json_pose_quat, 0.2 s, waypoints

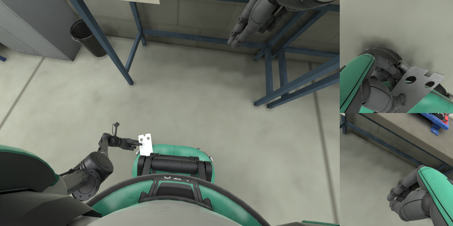R 472 -123 852, -6 19 -98, 98 -17 -9, 0, tips 15 43 123, 24 51 126, 5 50 125, -10 42 60, -22 41 55. L 219 235 262, -13 -97 -20, -2 -20 98, 21, tips 15 -29 124, 24 -65 125, 7 -65 125, -10 -40 66, -21 -39 60. Base. Head 5 52. Camera 221 7 1065, 28 5 -96, 8 -100 -3
{"right": {"position": [0.472, -0.123, 0.852], "rotation": [0.093, -0.763, -0.639, -0.038], "gripper": 0.000, "thumb": [0.015, 0.043, 0.123], "index": [0.024, 0.051, 0.126], "middle": [0.005, 0.050, 0.125], "ring": [-0.010, 0.042, 0.060], "little": [-0.022, 0.041, 0.055]}, "left": {"position": [0.219, 0.235, 0.262], "rotation": [0.629, 0.774, -0.051, -0.045], "gripper": 0.021, "thumb": [0.015, -0.029, 0.124], "index": [0.024, -0.065, 0.125], "middle": [0.007, -0.065, 0.125], "ring": [-0.010, -0.040, 0.066], "little": [-0.021, -0.039, 0.060]}, "base": [0.000, 0.000, 0.000], "head": [0.088, 0.906]}

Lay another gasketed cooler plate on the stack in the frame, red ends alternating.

{"right": {"thumb": [0.014, 0.045, 0.123], "index": [0.023, 0.050, 0.125], "middle": [0.006, 0.049, 0.124]}, "left": {"position": [0.209, 0.231, 0.261], "rotation": [0.630, 0.775, -0.044, -0.039], "index": [0.024, -0.064, 0.125]}}
